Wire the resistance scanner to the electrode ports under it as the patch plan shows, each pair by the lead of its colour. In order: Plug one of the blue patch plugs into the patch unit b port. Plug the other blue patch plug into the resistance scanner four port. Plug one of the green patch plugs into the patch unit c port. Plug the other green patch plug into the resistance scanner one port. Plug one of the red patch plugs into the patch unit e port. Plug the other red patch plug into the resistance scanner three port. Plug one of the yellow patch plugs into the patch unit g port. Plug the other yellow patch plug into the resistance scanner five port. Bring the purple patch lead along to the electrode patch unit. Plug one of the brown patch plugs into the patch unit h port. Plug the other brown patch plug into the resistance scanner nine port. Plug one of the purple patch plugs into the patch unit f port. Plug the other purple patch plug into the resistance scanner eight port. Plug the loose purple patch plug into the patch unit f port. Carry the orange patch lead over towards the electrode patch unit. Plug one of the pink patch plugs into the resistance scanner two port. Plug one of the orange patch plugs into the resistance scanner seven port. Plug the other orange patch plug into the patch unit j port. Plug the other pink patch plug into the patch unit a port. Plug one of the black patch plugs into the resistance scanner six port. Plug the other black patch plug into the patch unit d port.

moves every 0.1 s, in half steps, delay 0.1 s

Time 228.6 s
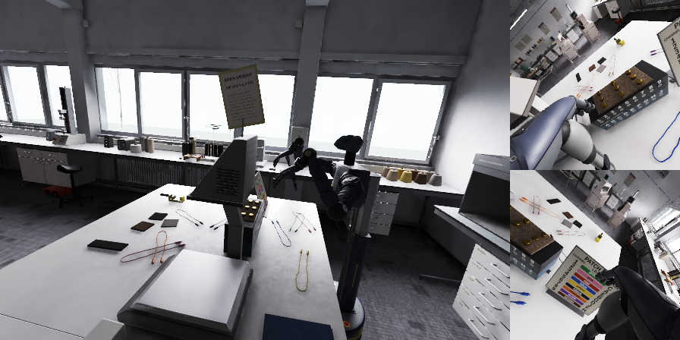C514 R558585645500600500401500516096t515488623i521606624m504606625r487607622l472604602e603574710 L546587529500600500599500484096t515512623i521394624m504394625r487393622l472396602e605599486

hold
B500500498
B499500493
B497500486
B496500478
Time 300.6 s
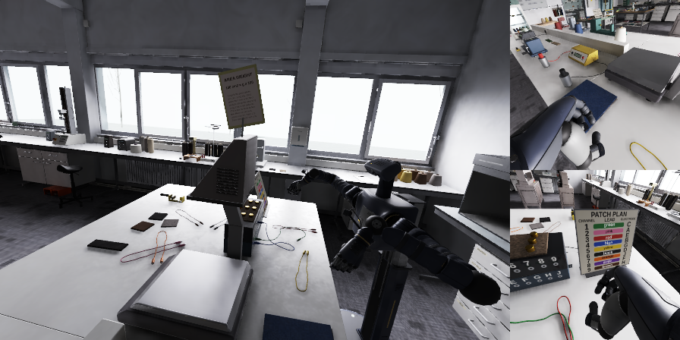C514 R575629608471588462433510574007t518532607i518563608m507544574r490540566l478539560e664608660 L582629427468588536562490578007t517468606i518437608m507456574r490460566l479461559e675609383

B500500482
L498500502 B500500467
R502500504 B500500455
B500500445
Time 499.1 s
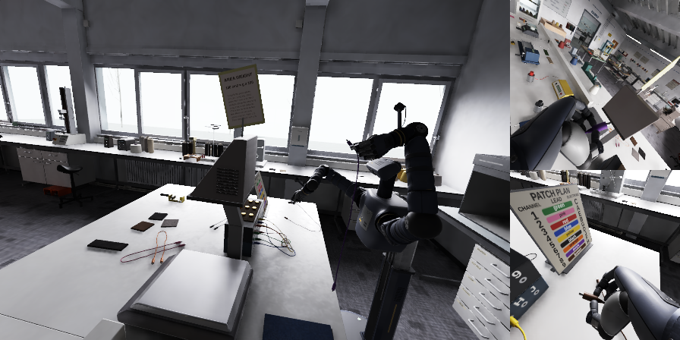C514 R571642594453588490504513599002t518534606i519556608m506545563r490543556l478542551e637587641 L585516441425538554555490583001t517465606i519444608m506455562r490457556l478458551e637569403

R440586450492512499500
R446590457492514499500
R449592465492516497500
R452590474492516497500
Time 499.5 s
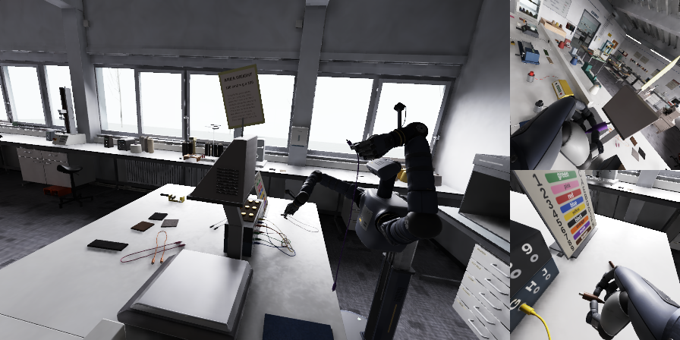C514 R558662584453588490514519597002t518534606i519556608m506545563r490543556l478542551e621596629 L585516441425538554555490583001t517465606i519444608m506455562r490457556l478458551e637569403

R448568489494510499500
R441542500496506499500
R443520508
R447508509
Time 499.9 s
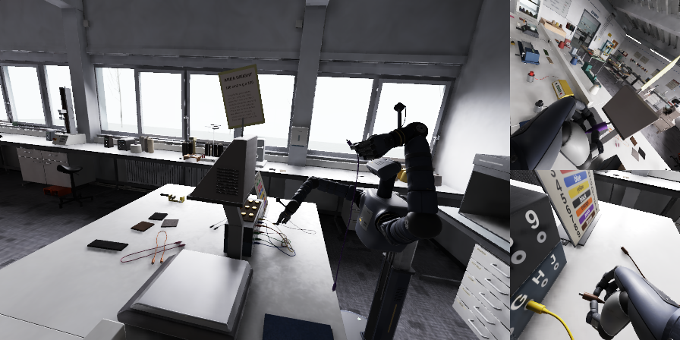C514 R546676581454588490522522595002t518534606i519556608m506545563r490543556l478542551e613605619 L585516442425538554555490583001t517465606i519444608m506455562r490457556l478458551e637569403

R449502511
R451502511
R459502510t501508496i502492495
R471502506t501507497i502493496
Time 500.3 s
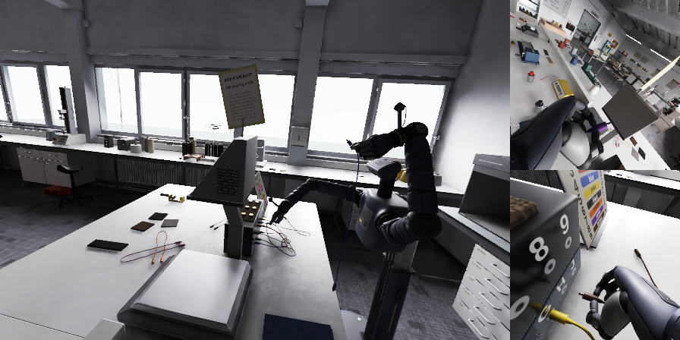C514 R535677584454588490522522595002t518534606i519556608m506545563r490543556l478542551e610608614 L585516441425538554555490583001t517465606i519444608m506455562r490457556l478458551e637569403

Rt501506497i501494496
R496498501t500504498i500495497
R500498500
Rl500500501
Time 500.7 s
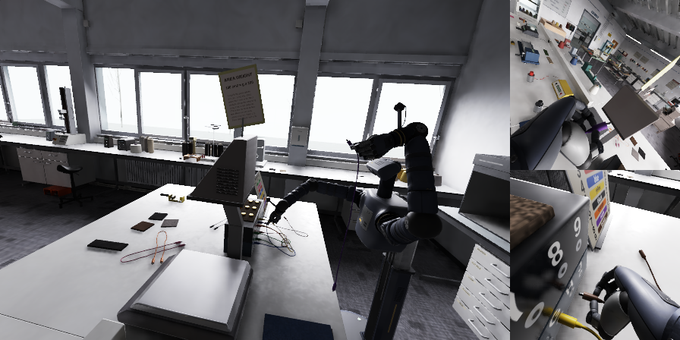C514 R532677584454588490522522595002t518534606i519556608m506545563r490543556l478542551e609609612 L585516441425538555555490583001t517465606i519444608m506455562r490457556l478458551e637569403

Rm500500501
hold
R494500501500504500500
R488498502500506500500
R486498502
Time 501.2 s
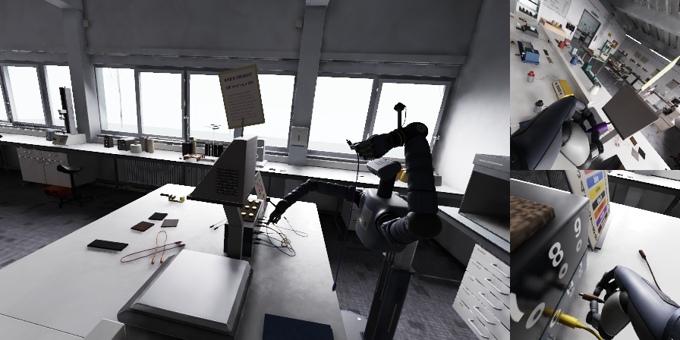C514 R532677584454588490523522595002t517534606i519556608m506545563r490543556l478542551e609609611 L585516442425538555555490583001t517465606i519444608m506455562r490457556l478458551e637569403

R488498502
R490500501
R492500501
R494500503
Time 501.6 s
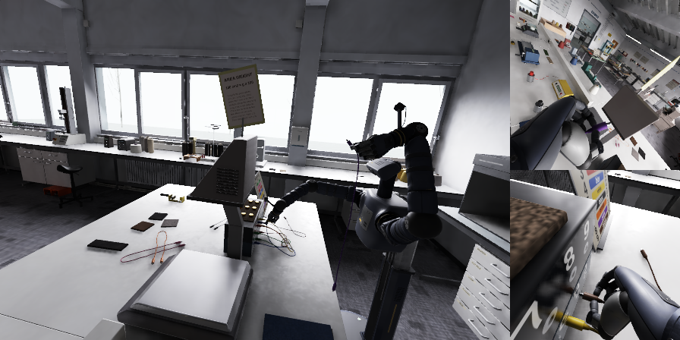C514 R529677584454588491524522595002t517534606i519556608m506545563r490543556l478542551e608609609 L585516441425538555555490583001t517465606i519444608m506455562r490457556l478458551e637569403

hold
Rt502505498
Rt502506497i501494497
Rt502509496i502492496
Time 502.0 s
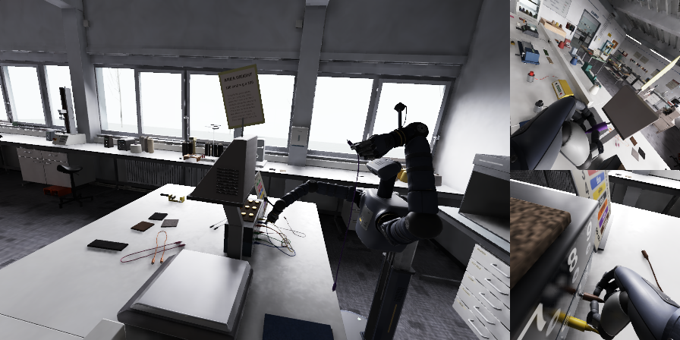C514 R529676585454588491524522595002t517534606i519556608m506545564r490543556l478542551e608610609 L585516441425538555555490583001t517465606i519444608m506455562r490457556l478458551e637569403

Rt503514493i503487492m500499501r500500501
R496500503t503520488i504481487m500499500
R492500503t504521487i504481486
R490500503t504522486i505480486m500500499r500500499
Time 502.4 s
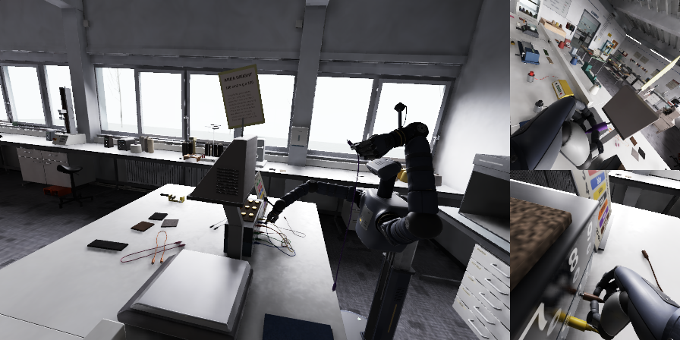C514 R528676585454588491524522595001t517534606i519556608m506544564r490543557l478542552e608610609 L585516441425538555555490583001t517465606i519444608m506455562r490457556l478458551e637569403

R490500503t504522487m500501499l501500499
R491500505
R490500503
hold
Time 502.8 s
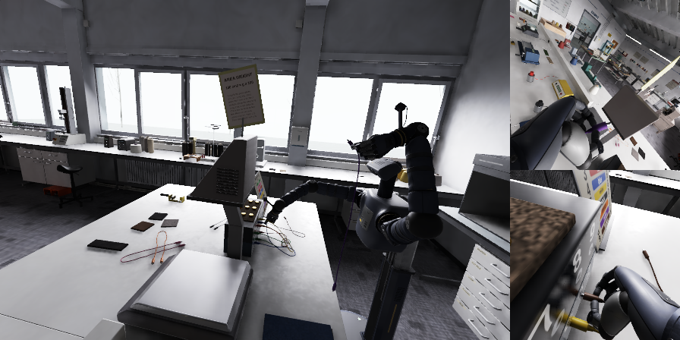C514 R528676585454588491524522595001t516535606i519556608m506545563r490543556l478542551e607610608 L585516441425538555555490583001t517465606i519444608m506455562r490457556l478458551e637569403

hold
hold
R489502506
R485502506
R481500507
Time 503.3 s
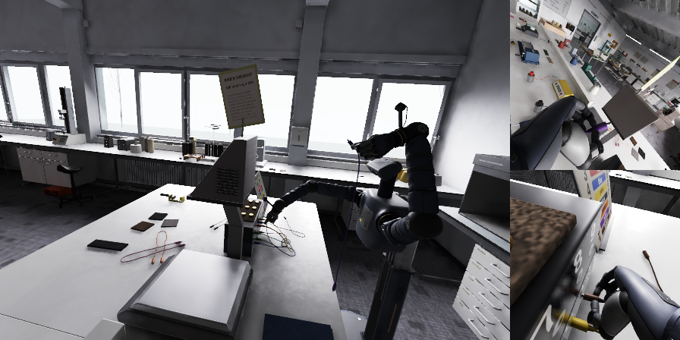C514 R527676585454588491524522595001t516535606i518556608m506545563r490543556l478542551e607610608 L585516441425538555555490583001t517465606i519444608m506455562r490457556l478458551e637569403

R478500505
R477502505
R480502505
R481500507
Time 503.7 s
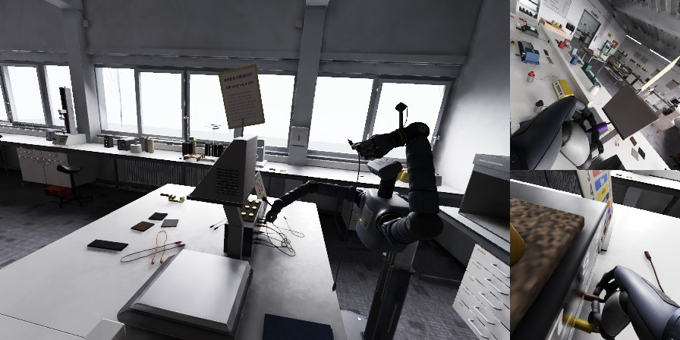C514 R526676585454588491524522595001t515535606i518556608m506545563r490543556l478542551e607610606 L586516441425538555555490583001t517465606i519444608m506455562r490457556l478458551e637569403

hold
R487500506
R493502505
R495502505
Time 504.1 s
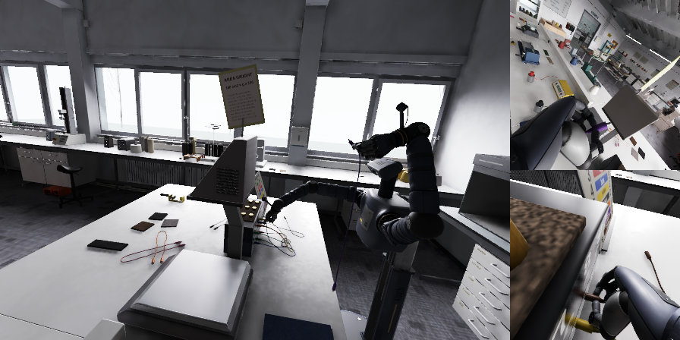C514 R526676585454588491524522595000t514535606i518556608m506545563r490543556l478542551e607611606 L586516441425538555555490583001t517465606i519444608m506455562r490457556l478458551e637569403

hold
hold
R496500503t505516491i504484489
R498500502t501506497i501494497
